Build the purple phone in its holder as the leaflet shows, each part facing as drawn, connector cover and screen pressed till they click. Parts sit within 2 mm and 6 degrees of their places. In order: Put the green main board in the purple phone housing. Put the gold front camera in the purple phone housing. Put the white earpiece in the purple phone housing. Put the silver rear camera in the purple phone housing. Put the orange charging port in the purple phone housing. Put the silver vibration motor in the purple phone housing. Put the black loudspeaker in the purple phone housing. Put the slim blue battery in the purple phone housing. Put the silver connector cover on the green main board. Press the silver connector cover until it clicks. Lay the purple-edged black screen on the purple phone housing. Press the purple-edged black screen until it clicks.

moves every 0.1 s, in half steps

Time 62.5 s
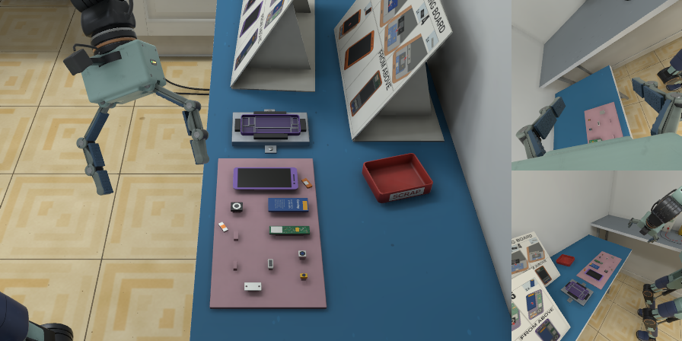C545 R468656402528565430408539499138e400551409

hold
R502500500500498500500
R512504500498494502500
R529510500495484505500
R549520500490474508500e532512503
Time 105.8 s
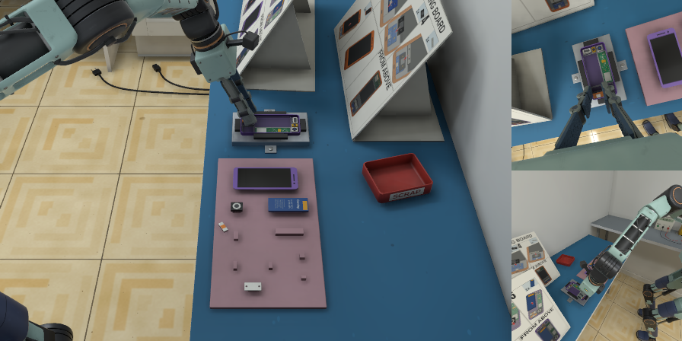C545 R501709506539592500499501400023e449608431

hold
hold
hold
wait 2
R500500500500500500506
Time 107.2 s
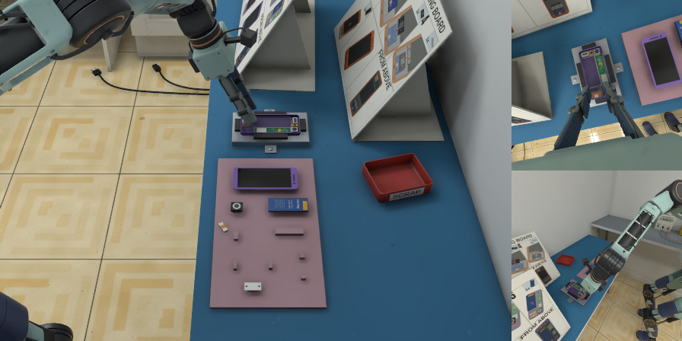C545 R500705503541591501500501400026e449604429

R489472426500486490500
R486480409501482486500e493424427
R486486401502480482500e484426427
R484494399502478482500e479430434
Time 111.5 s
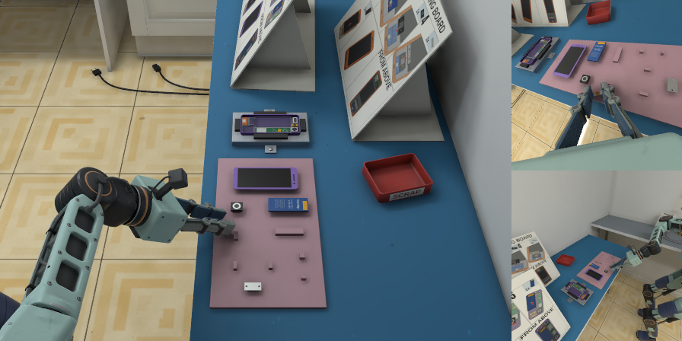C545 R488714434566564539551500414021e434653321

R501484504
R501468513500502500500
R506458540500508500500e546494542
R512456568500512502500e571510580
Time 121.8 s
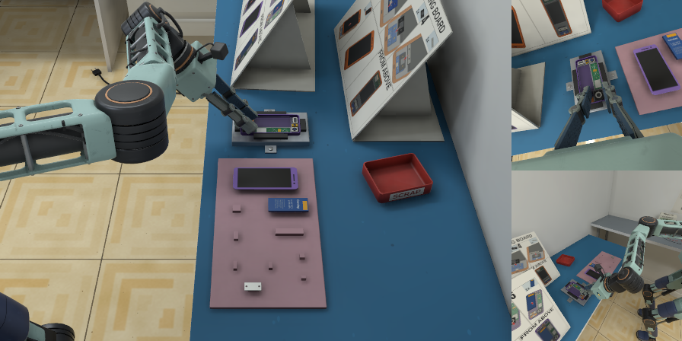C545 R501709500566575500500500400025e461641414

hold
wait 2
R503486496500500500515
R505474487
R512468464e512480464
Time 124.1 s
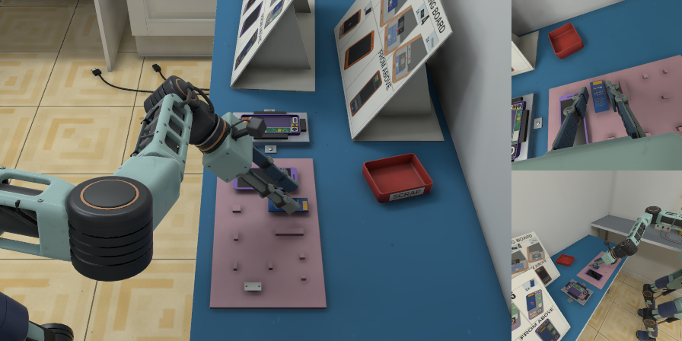C545 R518709447569573500500500400041e463636363

R500504500
R500508500
R500510500
R500510500
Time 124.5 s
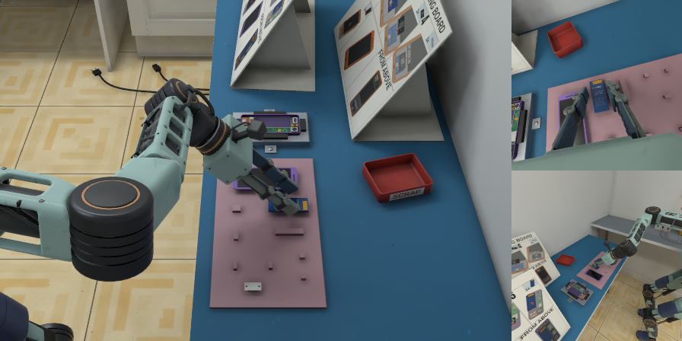C545 R519711447569573500500500400041e463636363

hold
hold
R498500500
hold
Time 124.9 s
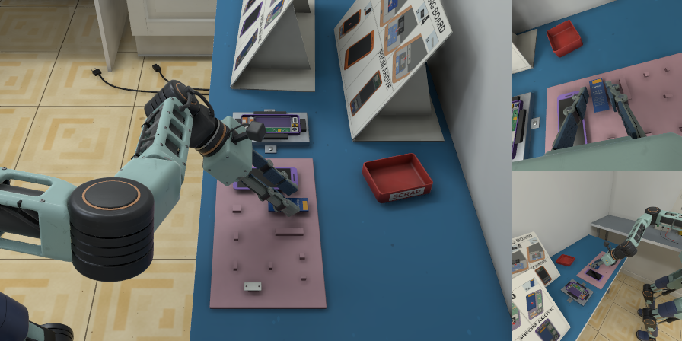C545 R518711447569573500500500400041e463636364

hold
hold
R500500500500500500488
hold
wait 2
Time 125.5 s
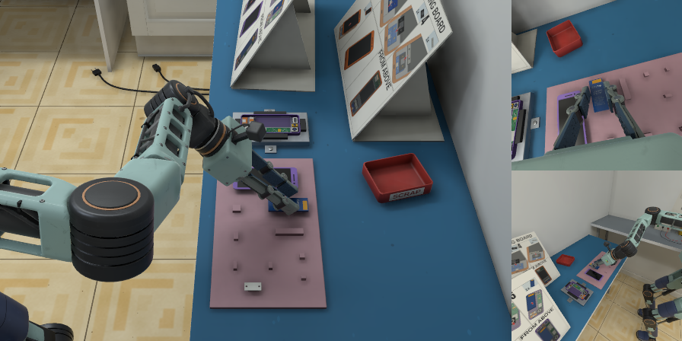C545 R518711447569573500500500400031e463636364

hold
hold
R501486504
R500470512e505488507
R497458536e506486528
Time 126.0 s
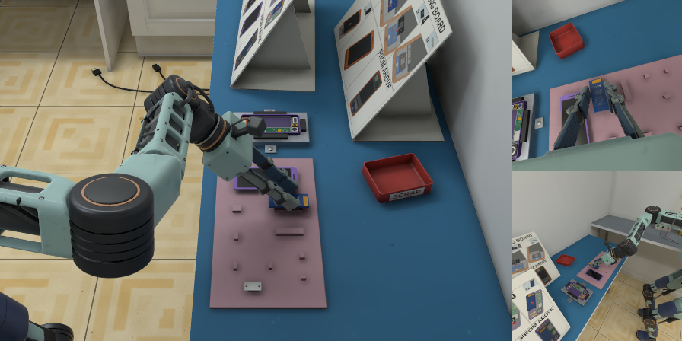C545 R518708448569573500500500400031e463635364

R495456562e512486551
R492464586e514488579
R492478598e513494597
R491490604e508508600
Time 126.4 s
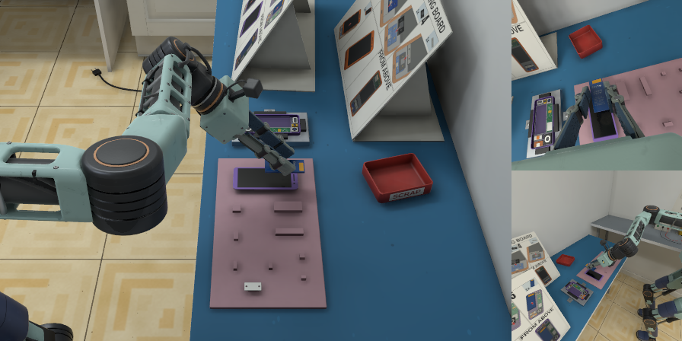C545 R517701465569573500500500400031e465633380

R491494604e502508600
R491504604e495510601
R491506602e490512598
R490512596
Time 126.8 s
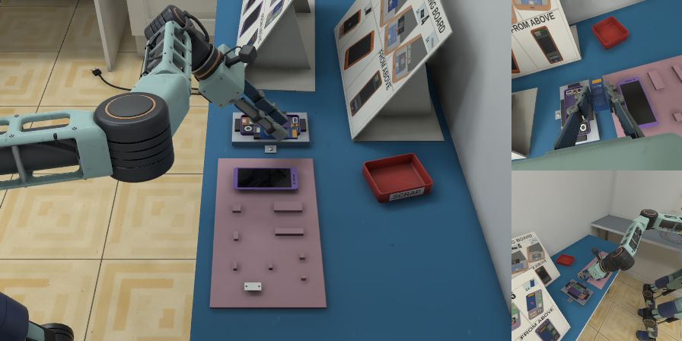C545 R515700485568573500499500400031e464635403

R490518588
R493526572e480524567
R495530552e484534550
R499528526e490524529
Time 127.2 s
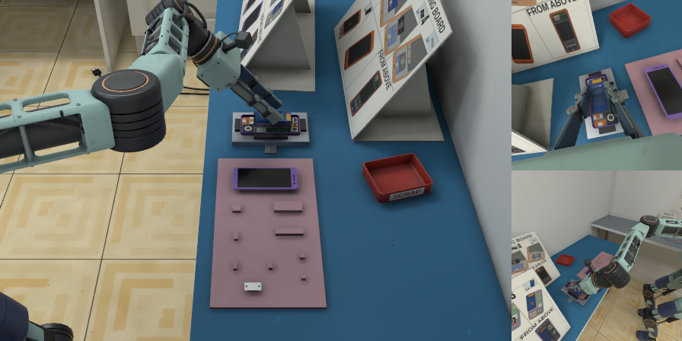C545 R513705503568573500499500400031e460640419

R500524510
R502510502
hold
hold
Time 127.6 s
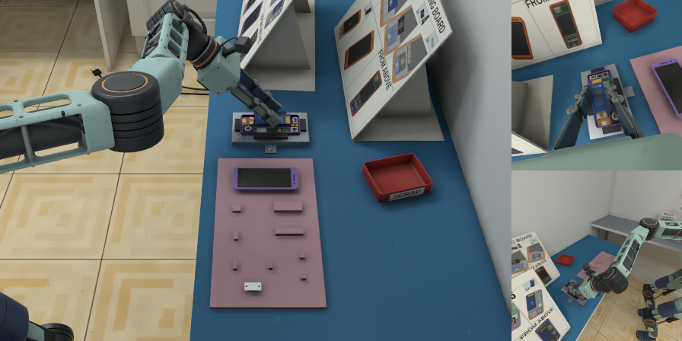C545 R513709506569573500500501400031e459641420

hold
R500500498502500500500
R500500498502500498500
hold
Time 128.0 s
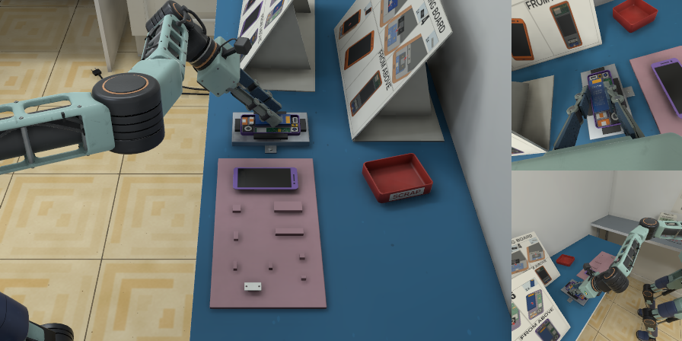C545 R513709505569572501500502400031e459641419

hold
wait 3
R500500500500500500507
hold
hold
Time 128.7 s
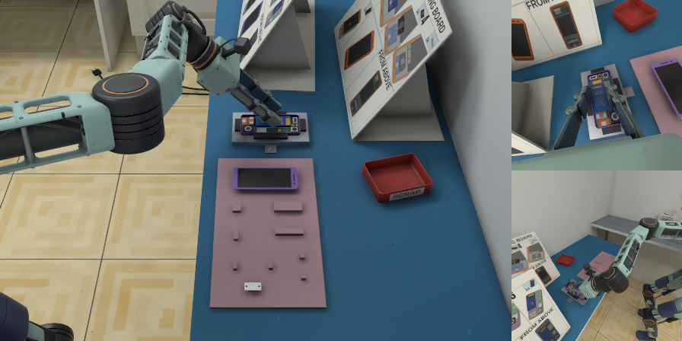C545 R513709505569572501500502400038e459641419

hold
hold
hold
R500486492500500500487
R499472477
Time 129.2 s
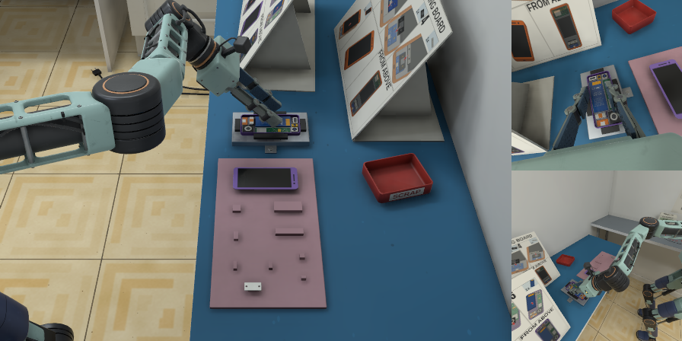C545 R513707504569572501500502400033e460640419

R495470448e518482442
R492476421500500502500e523484417
R492484402e522482403
R489490394e519484398
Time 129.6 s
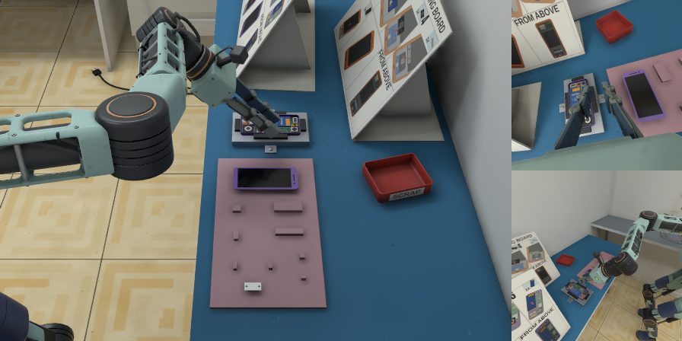C545 R511702486569572502500502400025e464636402

R490492390500502502500e509484396
R488498389499502504500e503488398
R488500389e495490395
R490502390e489486396
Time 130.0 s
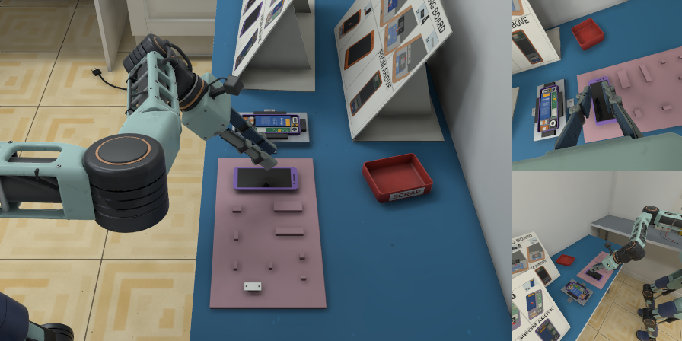C545 R509701462568573502500502400025e465633378

R490502390e482486400
R490502392497502504500e476486399
R488506389e468488397
R490506390500500502500e458486395
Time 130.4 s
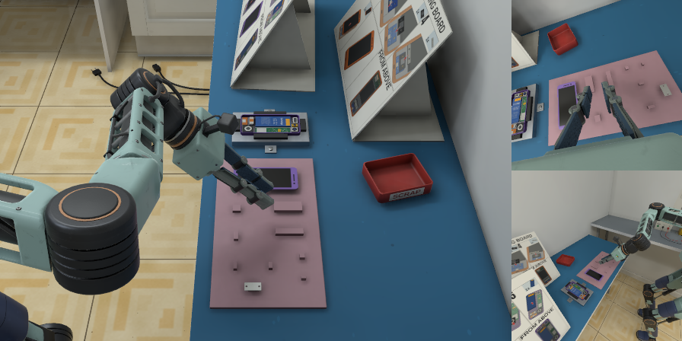C545 R506702437567574501500501400025e460631355

R490508392500500502500e451490400
R489508394e445490403
R489512394e439490410
R490514400500502502500e436492415
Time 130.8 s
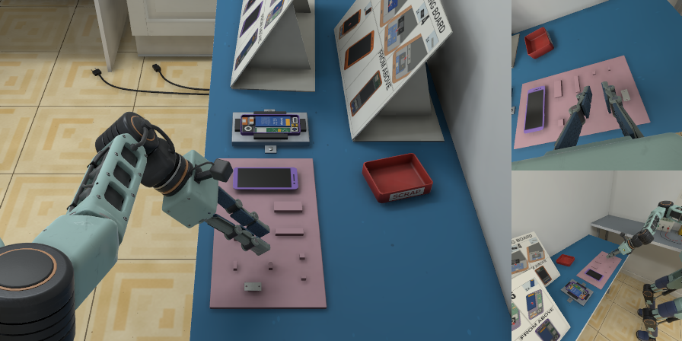C545 R504704414567574501500501400025e448628333

R491518416e444496435
R493520437500500502500e453500449
R496522460
R498522481
